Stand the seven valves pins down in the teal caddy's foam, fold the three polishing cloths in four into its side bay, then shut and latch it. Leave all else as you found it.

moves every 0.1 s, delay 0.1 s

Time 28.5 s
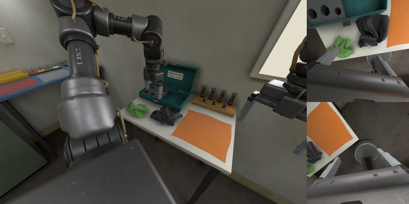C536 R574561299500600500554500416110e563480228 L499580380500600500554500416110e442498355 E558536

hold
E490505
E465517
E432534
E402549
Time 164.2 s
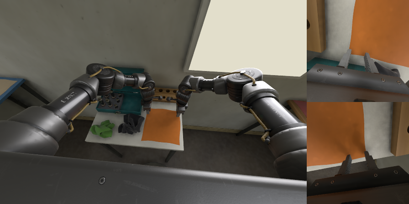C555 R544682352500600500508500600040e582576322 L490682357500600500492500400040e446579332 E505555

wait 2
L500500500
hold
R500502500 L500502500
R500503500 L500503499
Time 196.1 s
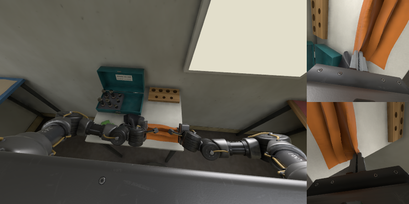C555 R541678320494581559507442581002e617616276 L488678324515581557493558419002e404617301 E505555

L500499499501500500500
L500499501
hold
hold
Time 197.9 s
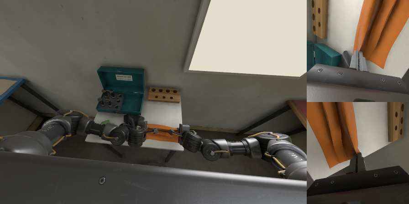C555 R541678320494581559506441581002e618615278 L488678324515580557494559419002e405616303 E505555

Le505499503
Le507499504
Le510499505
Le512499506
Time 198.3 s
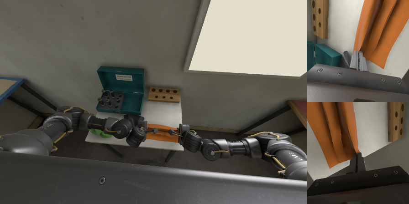C555 R541677319494581559506441581002e618615278 L488678324516580558494559419002e407613306 E505555

Le514498507
Le516497508
Le518495510
Le521493512
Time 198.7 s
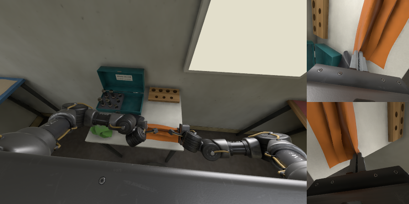C555 R541677320494581559506441581002e618615278 L488677324516580557494559419002e412612310 E505555

Le524489515
Le526486517
L500501500e529481519
Le534475522
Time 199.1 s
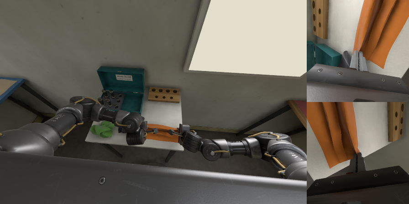C555 R541677320494581559506441581002e618615278 L488678324516580557493559419002e421607317 E505555

Le538470523
Le534473519
R500500500 L499500501
hold
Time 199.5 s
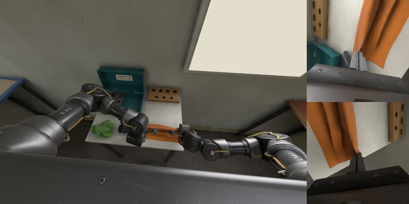C555 R541678320494581559506441581002e618615278 L488678324516580558494559420002e434597325 E505555

hold
hold
hold
hold
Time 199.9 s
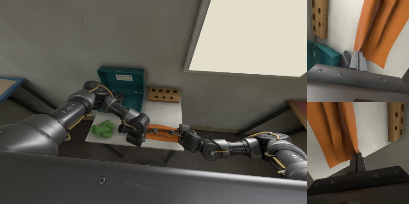C555 R541678319494581559506441581002e618615278 L488678324515580557494559419002e436596326 E505555

Re499495508
Re500488517
Re500481524
R499500500e500475531
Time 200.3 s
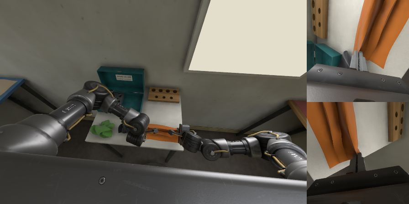C555 R541678320494580559506441581002e617614279 L488678324515580557494559419002e435596326 E505555

Re499476529
Re497485518
Re495485518
Re493486518
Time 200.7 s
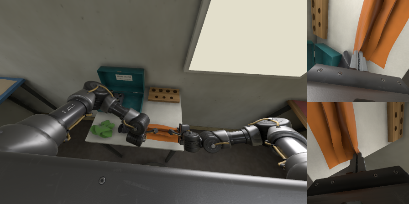C555 R541678320494580559506441581002e617605290 L488678324515581557494559419002e435596325 E505555

Re492487518
Re490488518
Re487488518
Re486488518
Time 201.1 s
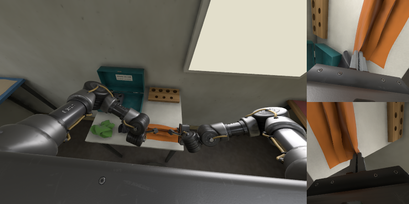C555 R541677320494580559506441581002e613599298 L488678324515580557494559419002e435596325 E505555

hold
hold
hold
R501500500
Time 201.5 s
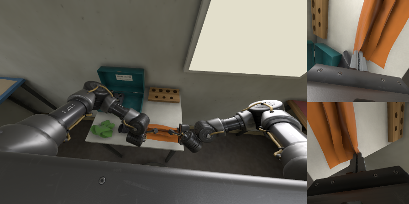C555 R541678319494581559506442581002e610596302 L488678324515580557494559419002e435596325 E505555

hold
hold
R498494500499500500500 L500494500498500500500e502495503
R498488501497499501500e516530466 L500488500497499499500e505488506
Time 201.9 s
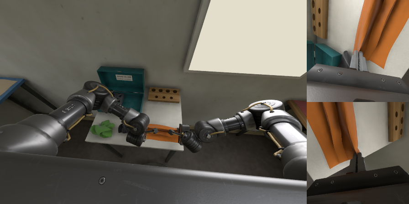C555 R541678320494581559506441581002e610596302 L488678324515580557494559419002e435596325 E505555

R500484501496499501500e509540460 L501484500496499499500e508481509
R501482502496498501500e493534474 L501484500496499500500e509478510
R500483503496498500500e482523493 L501484500496499500500e509477510
R494484504497498501500e479483531 L500486500496499499500e507478509
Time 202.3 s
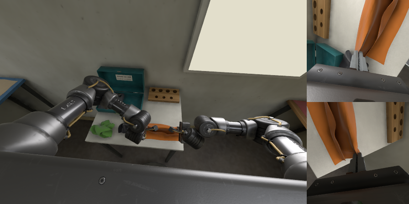C555 R540672320492583554506446584002e612609290 L487672324516583553495555416002e437590329 E505555

R498487504497499500500e480445560 L500487500496499499500e505479508
R506489504497500499500e487441554 L500488501497500499500e503480507
R509488503496500498500e493460531 L500487501497500500500e502481508
R505483501495499499500e498475517 L501483499495499499500e501474509
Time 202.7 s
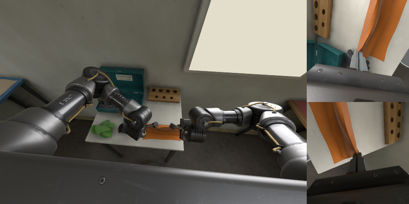C555 R541667321490585551505449586002e607596304 L488667324516585549496550414002e440581332 E505555

R503477502493498500500e501470515 L502476498493499499500e501463510
R501474503492497501500e505461516 L501473499492499498500e498457510
R501473504491497501500e507456515 L501473500491499498500e492460508
R501476504491497501500e508458511 L501477500491498498500
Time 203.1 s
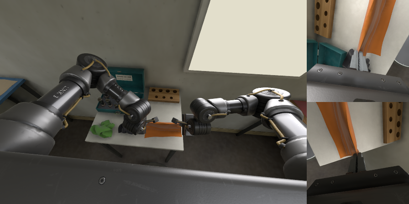C555 R542659322489589543503457590002e606584311 L488659324517589543498544410002e440568336 E505555

R501479504491496501500e510460507 L501479499490498498500
R502484504490496501500e511468502 L501484498490498498500
R502489504490497501500 L502489498490498498500
R503493506492495501500 L503494497492496498500
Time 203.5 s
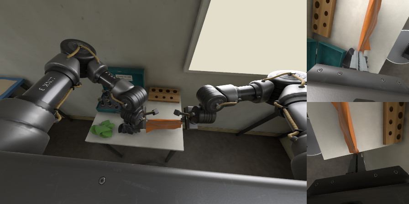C555 R543651323486594532499468595002e610569314 L489651323518593532501532405002e433558337 E505555

R503496507495492501500 L504496496493493497500
R504498508496490500500 L505498494495491497500
R506499509497489500500 L507499491495489497500
R506499510497488500500 L509499487495489497500
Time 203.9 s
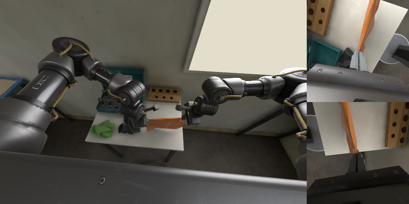C555 R544649326483596522490476597002e614566312 L490649322520595524510522403002e430557337 E505555

R506499510497488500500 L510499486494488496500
R506499511497488499500 L512499485494488496500
R506499511496488499500 L512500485494487496500
R505499511496488500500 L512500485495488497500
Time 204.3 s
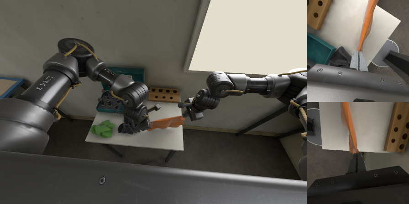C555 R546649330481597515474480595002e617565310 L494649317521596520526514405002e435558337 E505555

R505499510497488500500 L512500486495488497500
R504500509498488500500 L513500487494488497500
R503500509498487500500 L514500488493487497500
R501500509499487500500 L514500488493487498500
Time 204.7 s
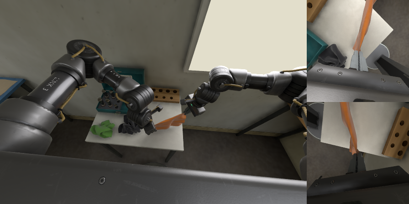C555 R548648334479598507459485590002e617564310 L499649311522596517542506410002e441559337 E505555

R501500510499486500500 L515500488493487498500
R501501509499486501500 L516501488492487498500e515502497
R501501509499486501500 L517501488492487498500e514501498
R501501509499487501500 L516501489493488498500
